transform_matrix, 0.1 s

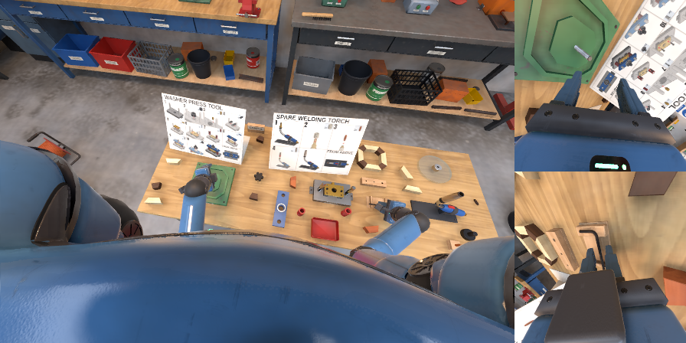R 433 -534 30, 50 -1 -87, -87 0 -50, 20. L 422 282 137, 63 12 -77, 71 31 63, 65. Base. Camera 91 10 923, 43 7 -90, 17 -99 0
right matrix: -0.007 -0.866 0.501 0.433 -1.000 0.003 -0.007 -0.534 0.004 -0.501 -0.866 0.030; gripper: 0.020
left matrix: -0.319 0.709 0.629 0.422 0.941 0.314 0.124 0.282 -0.110 0.631 -0.768 0.137; gripper: 0.065
base: 0.000 0.000 0.000

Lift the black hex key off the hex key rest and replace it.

right matrix: -0.006 -0.865 0.501 0.436 -1.000 0.003 -0.007 -0.535 0.005 -0.501 -0.865 0.025
left matrix: -0.320 0.709 0.629 0.421 0.941 0.314 0.124 0.282 -0.110 0.631 -0.768 0.137
